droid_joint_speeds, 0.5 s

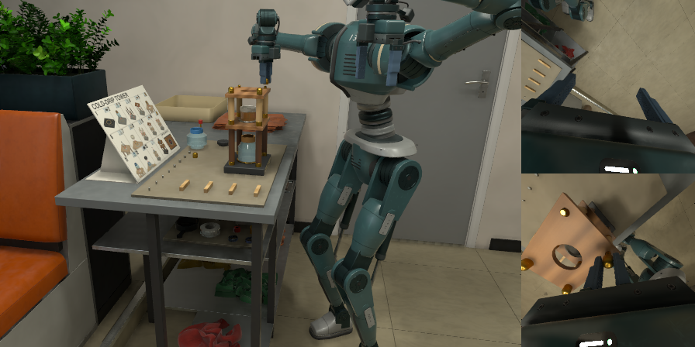R joints 95 60 -73 133 -73 103 135, 310 -212 323, 0 1 -100, -86 -51 0, 19. L joints 26 117 -6 115 122 -98 20, 290 420 413, 0 0 -100, 0 100 0, 110. Torso joints 457. Base. Camera 877 1257 534, -33 -88 -34, -94 35 2

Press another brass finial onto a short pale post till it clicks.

[-0.03, 0.01, -0.05, 0.02, -0.06, -0.02, 0.02, 1.00, 0.00, 0.00, 0.00, 0.00, 0.00, 0.00, 0.00, 0.00, 0.001, 0.000, 0.000, 0.000]
